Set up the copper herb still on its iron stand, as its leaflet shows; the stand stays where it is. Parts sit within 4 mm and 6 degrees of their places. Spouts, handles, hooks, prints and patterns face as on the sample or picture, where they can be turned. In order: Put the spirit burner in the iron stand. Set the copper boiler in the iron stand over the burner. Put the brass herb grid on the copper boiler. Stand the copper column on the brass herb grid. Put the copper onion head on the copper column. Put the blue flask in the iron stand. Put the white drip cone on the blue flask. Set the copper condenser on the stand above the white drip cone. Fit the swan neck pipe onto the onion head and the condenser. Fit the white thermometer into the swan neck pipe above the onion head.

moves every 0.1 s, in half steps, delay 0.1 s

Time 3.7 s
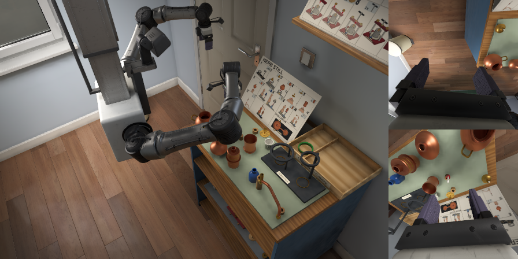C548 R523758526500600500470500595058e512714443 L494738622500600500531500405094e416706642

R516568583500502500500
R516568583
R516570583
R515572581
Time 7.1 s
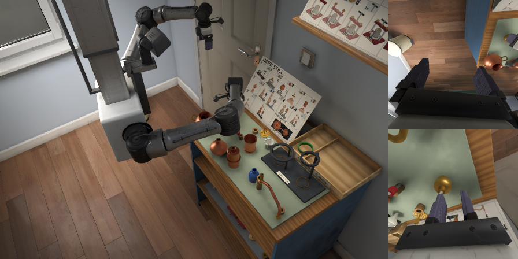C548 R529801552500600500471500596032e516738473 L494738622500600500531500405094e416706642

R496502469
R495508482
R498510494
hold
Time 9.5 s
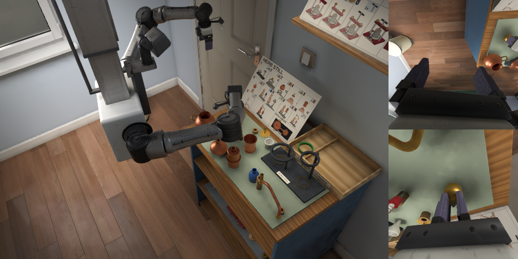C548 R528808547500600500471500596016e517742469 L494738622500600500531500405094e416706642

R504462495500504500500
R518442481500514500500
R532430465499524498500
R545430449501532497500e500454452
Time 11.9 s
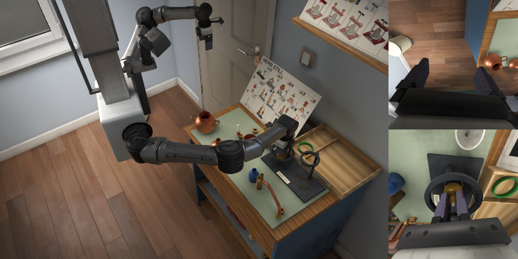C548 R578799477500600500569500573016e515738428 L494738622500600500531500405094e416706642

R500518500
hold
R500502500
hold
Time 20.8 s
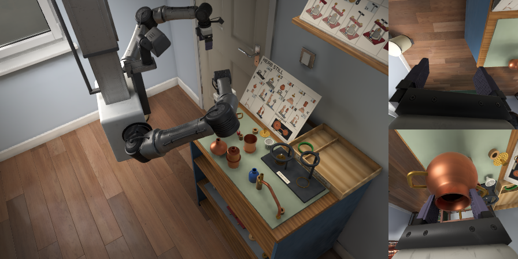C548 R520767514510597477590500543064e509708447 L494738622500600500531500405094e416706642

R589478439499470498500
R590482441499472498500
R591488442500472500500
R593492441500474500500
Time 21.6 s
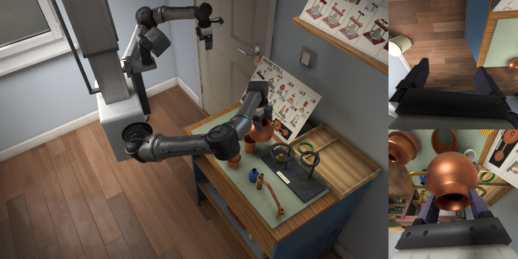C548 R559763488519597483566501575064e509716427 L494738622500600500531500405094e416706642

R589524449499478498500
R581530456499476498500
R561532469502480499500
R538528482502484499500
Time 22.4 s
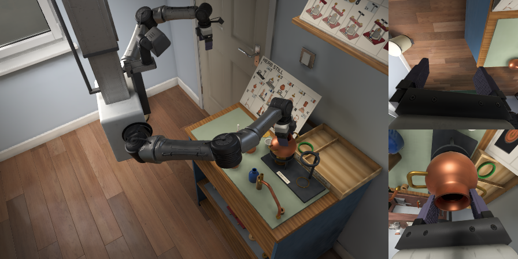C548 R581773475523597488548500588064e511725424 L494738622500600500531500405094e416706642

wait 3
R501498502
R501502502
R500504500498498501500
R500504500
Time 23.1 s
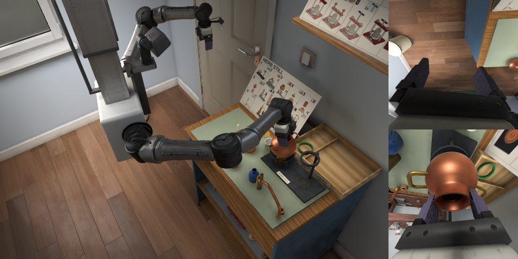C548 R581774476523597488548500588064e512725425 L494738622500600500531500405094e416706642

R502504499
R503506501
R500506500
R500506500
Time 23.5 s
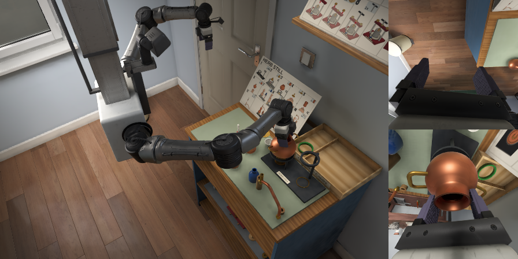C548 R581775476523597487547501588064e512726425 L494738622500600500531500405094e416706642

R500506500
R500506500
R500506500
R502508499
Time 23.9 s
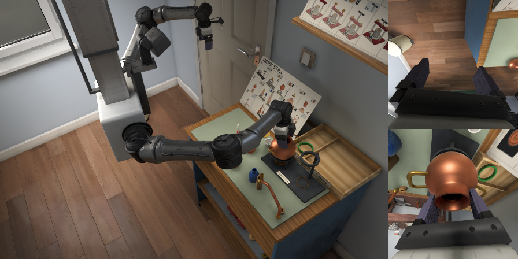C548 R581777476523597487547501588064e512727425 L494738622500600500531500405094e416706642

hold
R500500500
hold
hold
R500502500500500500510
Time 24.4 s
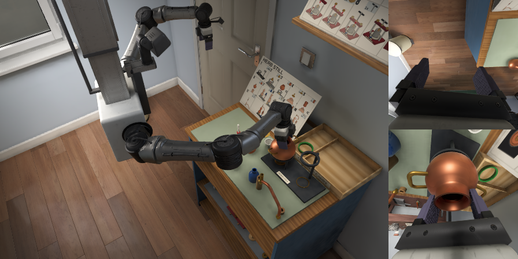C548 R581779476523597487547500588064e512728425 L494738622500600500531500405094e416706642

hold
hold
hold
R500490500
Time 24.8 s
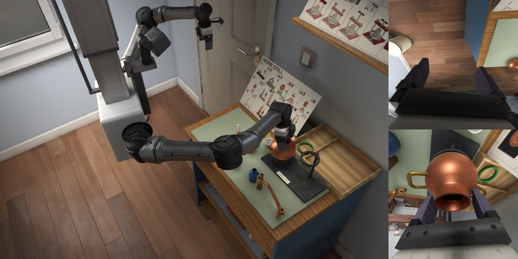C548 R581779476523597487547500588074e512728425 L494738622500600500531500405094e416706642

R500472500
R498458508
R493452519500504500500
R485462543501510502460
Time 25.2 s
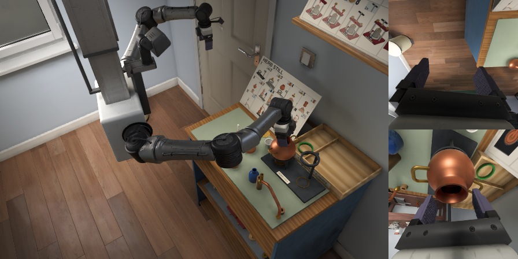C548 R580771477523597487548500588074e512725426 L494738622500600500531500405094e416706642

R476480573501516502460e506478553
R469506592501520502460
R469528595500520500500
R473546590500518500500
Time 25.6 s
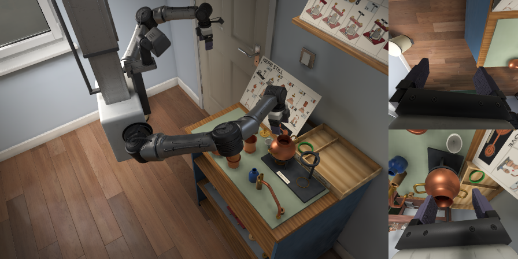C548 R575770493520597485558500581074e513722435 L494738622500600500531500405094e416706642

R476560583500516500500
R479568578500514500500
R485576572500508500460
R489580567502504499466
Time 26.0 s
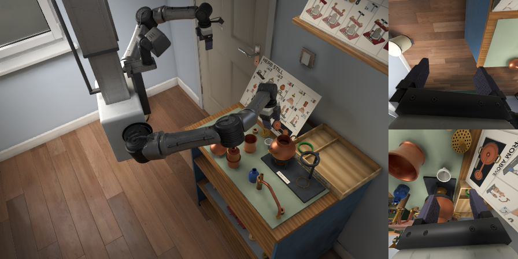C548 R570784510518597483567501574059e516727450 L494738622500600500531500405094e416706642

R490580557501502497500
R492572543499502498500
R496556527
R499536513
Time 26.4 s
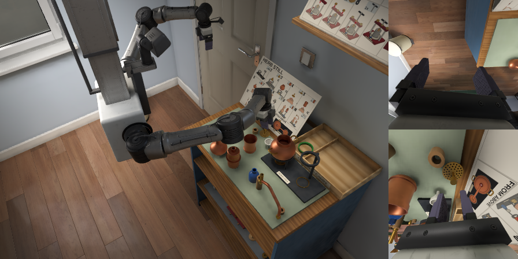C548 R569800522519597482568500573030e517737462 L494738622500600500531501405094e416706642

R501522504
R502512499
hold
R500500500
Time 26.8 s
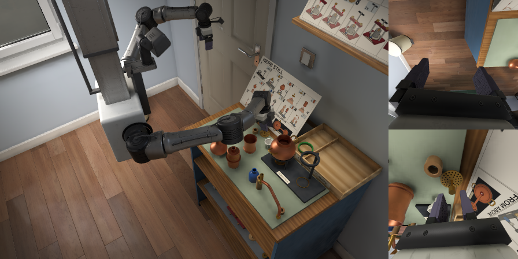C548 R569804523519597482568500573030e517740464 L494738622500600500531500405094e416706642

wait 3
R500510500500502500500
R500522500
R500526500
R500520500
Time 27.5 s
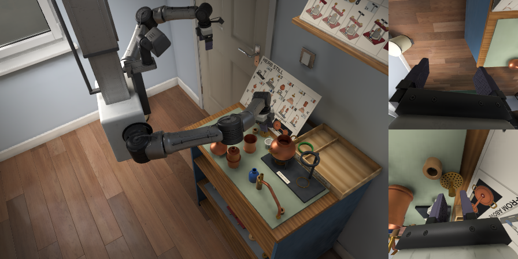C548 R569806523519597482569500572030e517742464 L494738622500600500531500405094e416706642

R500512500
hold
hold
R498500501500500500480
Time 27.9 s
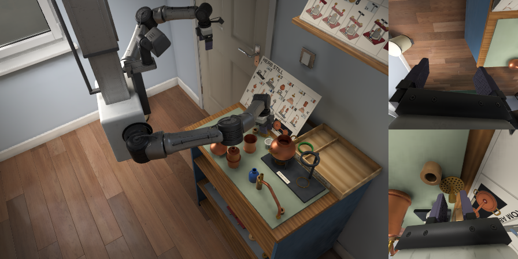C548 R569809523519597482569500572030e517743465 L494738622500600500531500405094e416706642

hold
hold
hold
hold
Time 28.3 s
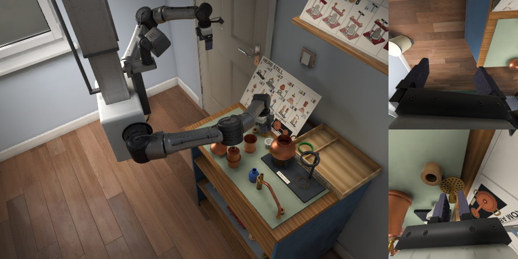C548 R568809523519596482569500572017e517743465 L494738622500600500531500405094e416706642

hold
hold
R500500500500500500495
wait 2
R502482499
R501460497
R503432493e497456488
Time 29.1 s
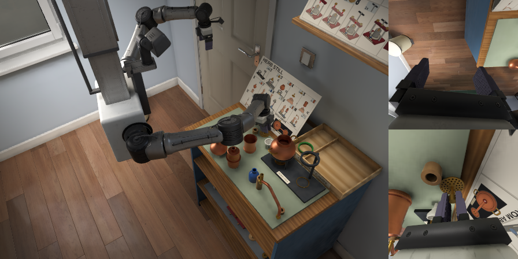C548 R568808523519596482569500572014e517742465 L494738622500600500531500405094e416706642

R506412484e495444482
R509400470
R510400460
R512404449
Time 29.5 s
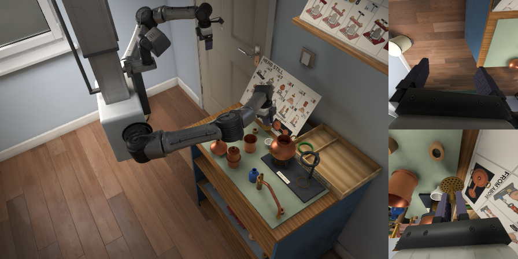C548 R570788518519597482569500572014e516729458 L494738622500600500531500405094e416706642

R515410440
R520418429
R521426422
R523438411
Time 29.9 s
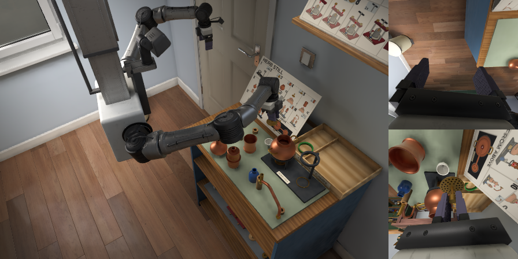C548 R573771507519597482569500573014e515722450 L494738622500600500531500405094e416706642

R524452405500500500500
R525474403
R522494406
R518512429500500500500
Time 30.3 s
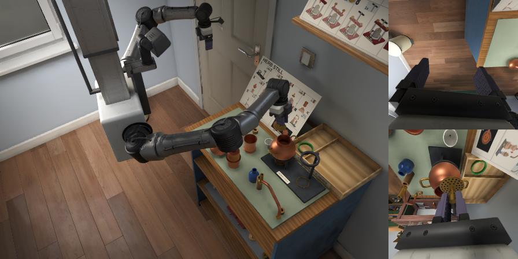C548 R578761487519597482569500573014e512719436 L494738622500600500531500405094e416706642

R511522455e495506470
R506522480
R501514494
R500508500
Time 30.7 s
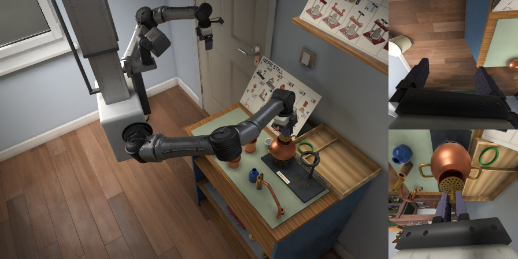C548 R580765475519597482569500573014e511721428 L494738622500600500531500405094e416706642

hold
hold
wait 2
R501502502
R501504502
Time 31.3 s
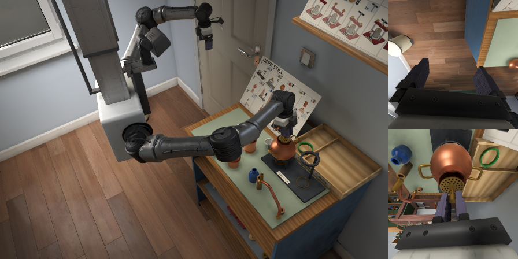C548 R580765475519597482569500573014e511721428 L494738622500600500531500405094e416706642

R501506502
R500508500
R500508500
R500508500
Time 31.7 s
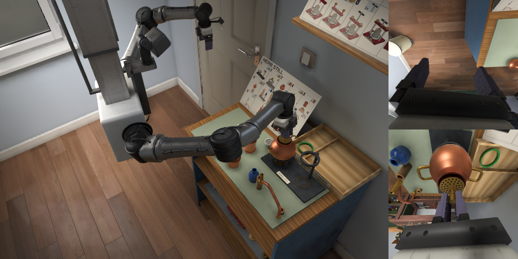C548 R580767475519597482569500573014e511722429 L494738622500600500531500405094e416706642

R500508500
R500510500
R500510500
R500510500
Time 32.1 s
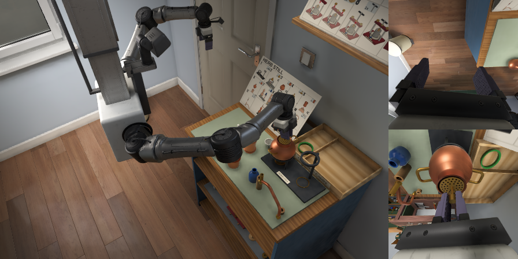C548 R580769475519597482569500573014e512723428 L494738622500600500531500405094e416706642

R500508500
R500508500
R500510500
R500510500
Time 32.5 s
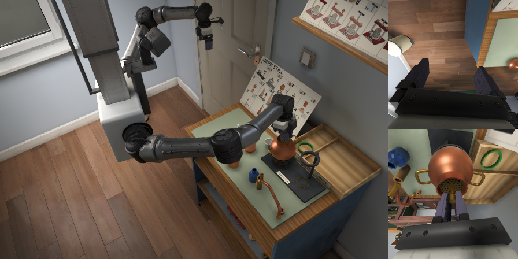C548 R580771475519597482569500573014e512724428 L494738622500600500531500405094e416706642

R500508500
hold
hold
R500502500500500500510
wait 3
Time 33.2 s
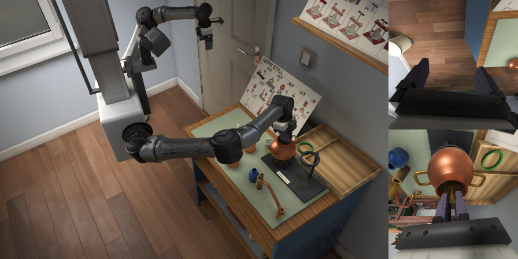C548 R580772475519597482569500573014e512724428 L494738622500600500531500405094e416706642

hold
hold
R500490500
R500476500
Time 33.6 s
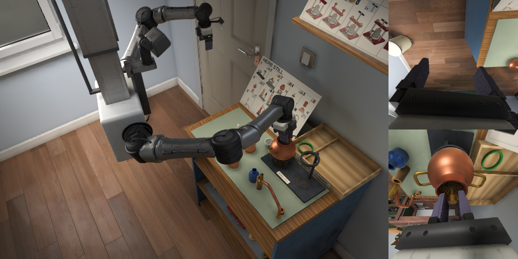C548 R580772475519597482569500573024e512724428 L494738622500600500531500405094e416706642

R492466505
R478466514
R457484526500500500540
R439510538500500500540
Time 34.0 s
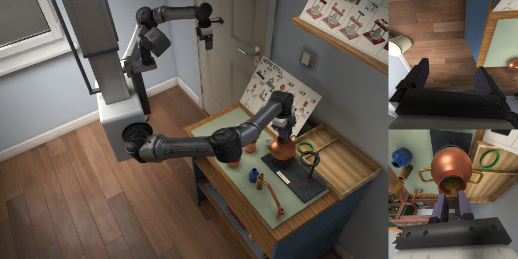C548 R578766477519597482569500573024e511721428 L494738622500600500531500405094e416706642

R426532544500500500540
R426546544500500500540
R430558543501500502540e504508502
R434564541499500503540
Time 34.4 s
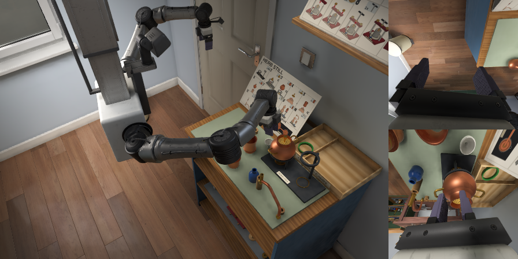C548 R564772486520596482569500573032e511721426 L494738622500600500531500405094e416706642

R437566539498500501539
R444566535
R455556527
R470542517
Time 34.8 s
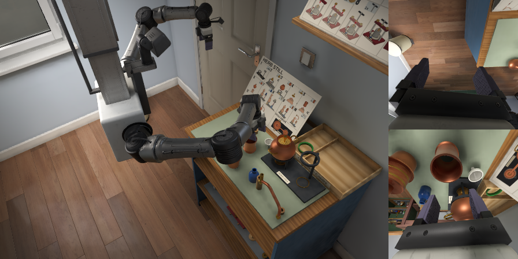C548 R549787495519596482569500573068e513726429 L494738622500600500531500405094e416706642

R485528510
R493518504
R498510501
hold
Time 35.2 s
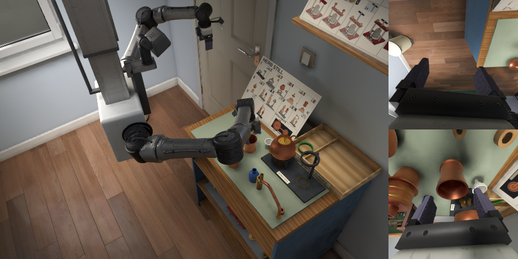C548 R546793497519596482569500573080e514727430 L494738622500600500531500405094e416706642

hold
hold
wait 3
R503516501
R503532501502500499500
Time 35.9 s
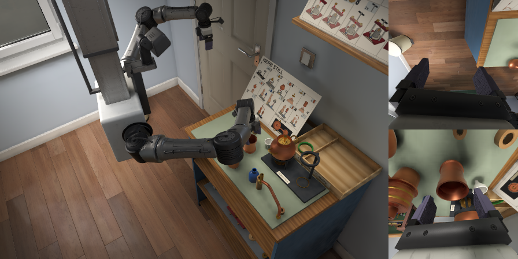C548 R546793497519597482569500573080e514728430 L494738622500600500531500405094e416706642

R500538500
R498530501
R500516500
R500506500
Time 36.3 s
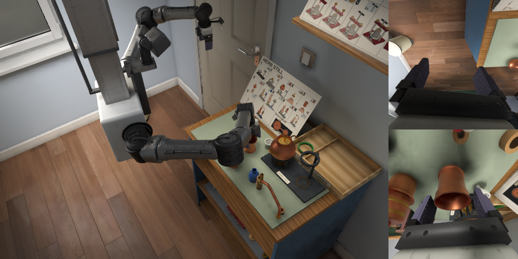C548 R546800497519597482569500573080e514731430 L494738622500600500531500405094e416706642

hold
R500500500501500502460
R500500500501498502460
R500500500500500500460
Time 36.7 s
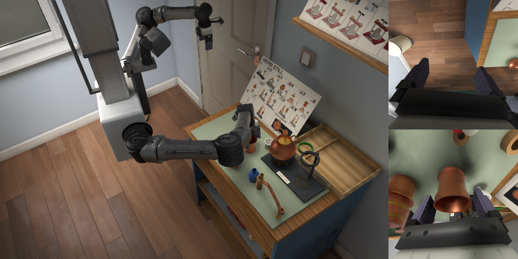C548 R546801497519597483569500573080e515732430 L494738622500600500531500405094e416706642

hold
hold
R500500500500500500460
R500500500500500500460
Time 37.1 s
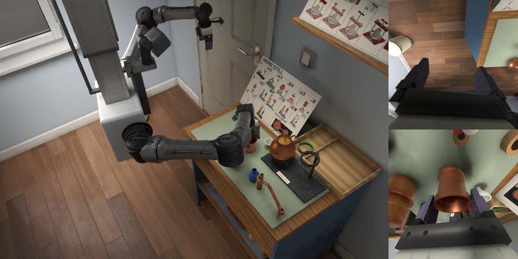C548 R546801497519597483569500573065e515732430 L494738622500600500531500405094e416706642

R500500500500500500490
R500500500500500500490
R500500500500500500490
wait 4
R500482500e496484498
R502460499e493472497
